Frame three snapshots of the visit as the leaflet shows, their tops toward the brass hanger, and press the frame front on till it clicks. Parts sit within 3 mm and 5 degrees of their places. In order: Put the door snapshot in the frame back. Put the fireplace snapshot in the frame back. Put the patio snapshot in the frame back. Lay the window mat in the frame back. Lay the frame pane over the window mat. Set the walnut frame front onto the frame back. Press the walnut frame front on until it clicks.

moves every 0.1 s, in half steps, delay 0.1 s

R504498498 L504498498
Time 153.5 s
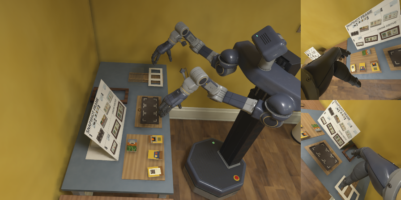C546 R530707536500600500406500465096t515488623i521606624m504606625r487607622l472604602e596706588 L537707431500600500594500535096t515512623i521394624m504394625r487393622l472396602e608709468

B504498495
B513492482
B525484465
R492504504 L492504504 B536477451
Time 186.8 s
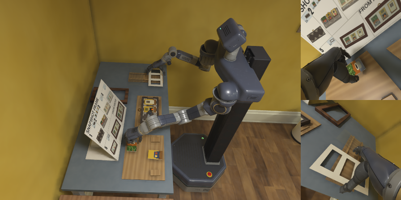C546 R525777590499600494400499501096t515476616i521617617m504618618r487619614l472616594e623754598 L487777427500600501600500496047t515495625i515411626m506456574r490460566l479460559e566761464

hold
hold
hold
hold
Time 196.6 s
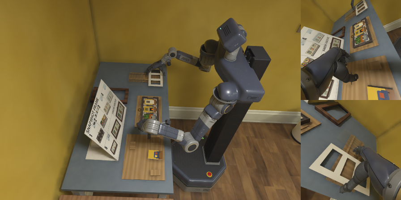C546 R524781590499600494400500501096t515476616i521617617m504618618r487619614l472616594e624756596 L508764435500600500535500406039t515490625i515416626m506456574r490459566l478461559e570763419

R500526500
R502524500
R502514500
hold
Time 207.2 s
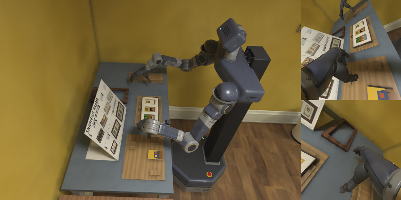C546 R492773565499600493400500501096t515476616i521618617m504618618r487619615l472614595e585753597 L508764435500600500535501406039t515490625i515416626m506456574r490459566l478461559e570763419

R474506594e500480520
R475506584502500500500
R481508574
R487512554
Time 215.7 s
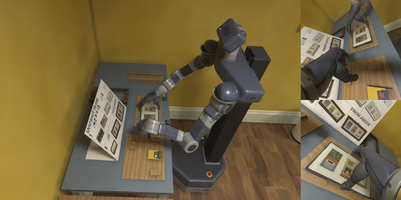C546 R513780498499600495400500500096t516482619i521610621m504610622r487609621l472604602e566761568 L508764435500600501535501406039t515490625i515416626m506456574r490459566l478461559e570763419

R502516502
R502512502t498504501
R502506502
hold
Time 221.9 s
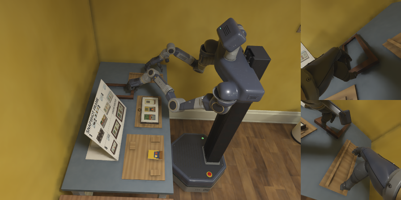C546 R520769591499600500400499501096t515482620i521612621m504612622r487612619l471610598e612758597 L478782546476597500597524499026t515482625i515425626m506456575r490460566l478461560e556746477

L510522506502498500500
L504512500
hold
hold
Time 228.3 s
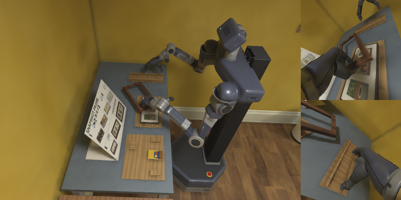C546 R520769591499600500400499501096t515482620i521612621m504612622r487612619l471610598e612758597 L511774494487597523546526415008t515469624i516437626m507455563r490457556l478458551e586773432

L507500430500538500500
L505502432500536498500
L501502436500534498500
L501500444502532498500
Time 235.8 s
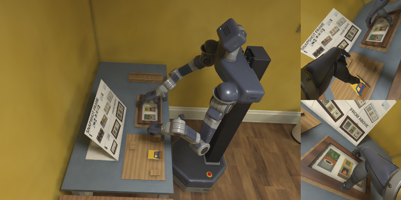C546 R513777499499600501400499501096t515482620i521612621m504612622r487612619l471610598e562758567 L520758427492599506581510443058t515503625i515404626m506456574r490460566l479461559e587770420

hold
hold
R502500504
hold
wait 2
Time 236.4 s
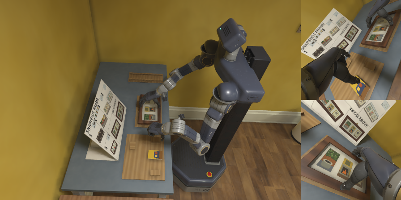C546 R513777500498600501400498501096t515482620i521612621m504612622r487612619l471610598e563758568 L520758427492599506581510443058t515503625i515404626m506456574r490460566l479461559e587770420

R504504500
R506510500
R504512500
R502510502
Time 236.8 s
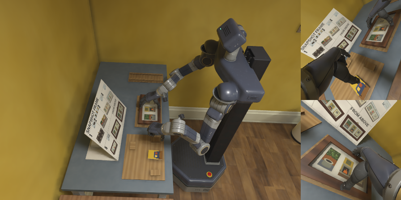C546 R513778500498600501400498501096t515482620i521612621m504612622r487612619l471610598e563759568 L520758427492599506581510443058t515503625i515404626m506456574r490460566l479461559e587770420

R502510502
R502512502
R502516500
R502522500
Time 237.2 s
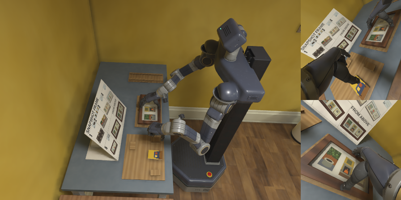C546 R513780500497600500400497501096t515481619i521612621m504612622r487612619l471610598e565760568 L521758427492599506581510443058t515503625i515404626m506456574r490460566l479461559e588770420

R502526502t500501500
R504530502
R504530502t500502501m500501501
Rt500503501
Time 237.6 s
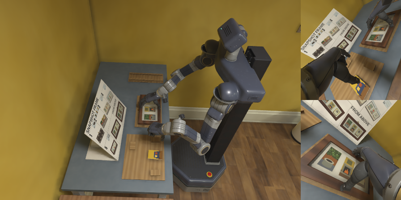C546 R513780500497600500400497501096t515480619i521612621m504612621r487612619l471610598e565760568 L521758427492599506581510443058t515503625i515404626m506456574r490460566l479461559e588770420

Rt500504501i500498500m500502500
Rt500509503i500496502m500500501
R504526502t500510503i500496502
R504508502m500499501
R504488504t500509503m500499501r500501499
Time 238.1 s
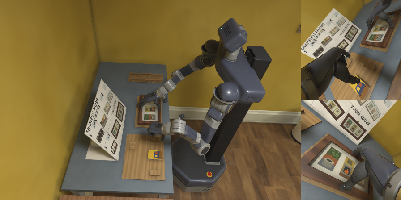C546 R513780500498600500400498501096t515482619i521609622m504613621r487612619l471610598e565760568 L521758427492599506581510443058t515503625i515404626m506456574r490460566l479461559e587770420

R502460520t499500501i500504497m500503498r500505497l500504497e488486510
R509438538t499485494i500515490m500512492r500512492l499509492e488480522
R515438562t500477486i500520486m500513490r501513490l499512489e505488536
R517452582t500483487i500516488m500513490e525498548
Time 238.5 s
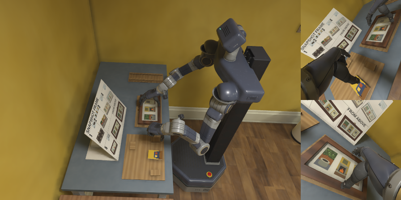C546 R514771505498600500400498501096t514478618i521617616m504620616r487621613l471616593e564758572 L520758427492599506581510443058t515503625i515404626m506456574r490460566l479461559e587770420

R516462594r500508493l499507492e541502551
R516468596t500495495e549504551
R518474596t501498498i500501499e553504547
R518476596e557504543
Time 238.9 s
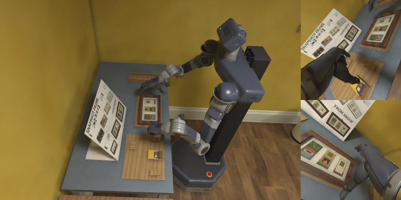C546 R517764523498600500400498501096t514465607i521629607m504630609r488630605l470625584e571758581 L520758428492599506581510443058t515503625i515404626m506456574r490460566l479461559e588770420

R518478596500500498500t500499499e559502539
R518478598
R518480598 L502500500
R518482596
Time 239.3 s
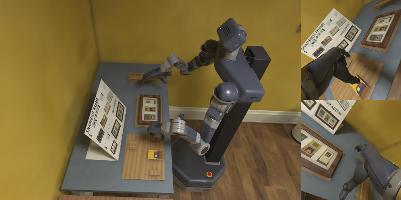C546 R520759544499600500400499501096t515464606i521630607m504630608r487631605l469625583e585759589 L520758428492599506581510443058t515503625i515404626m506456574r490460566l479461559e588770420

R515484586
R513486574
R509490556e526492518
R507494540502500498500
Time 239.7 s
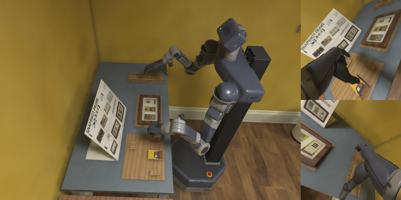C546 R524755564499600500400499501096t515464606i521630607m504630608r487631605l469625583e597759594 L521758428492599506581510443058t515503625i515404626m506456574r490460566l479461559e588770420

R506496522
R504498506
hold
hold
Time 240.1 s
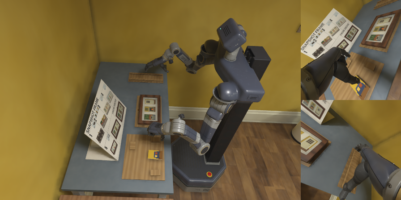C546 R524755568500600501400500501096t515464606i521630607m504630608r487631605l469625583e598759595 L520758428492599506581510443058t515503625i515404626m506456574r490460566l479461559e587770420

hold
hold
R502500498
hold
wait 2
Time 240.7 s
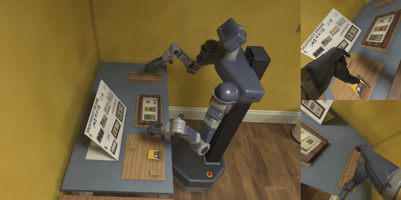C546 R524755568500600501400500501096t515464606i521630607m504630608r487631605l469625583e598759595 L520758428492599506581510443058t515503625i515404626m506456574r490460566l479461559e587770420

hold
hold
hold
hold
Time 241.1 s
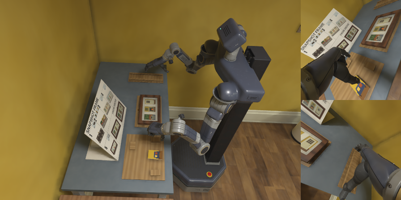C546 R524755568500600501400500501096t515464606i521630607m504630608r487631605l469625583e598759595 L520758428492599506581510443058t515503625i515404626m506456574r490460566l479461559e587770420

hold
hold
hold
hold
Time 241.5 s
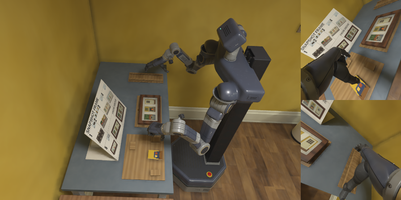C546 R524755568500600501400500501096t515464606i521630607m504630608r487631605l469625583e598759595 L520758428492599506581510443058t515503625i515404626m506456574r490460566l479461559e587770420

done
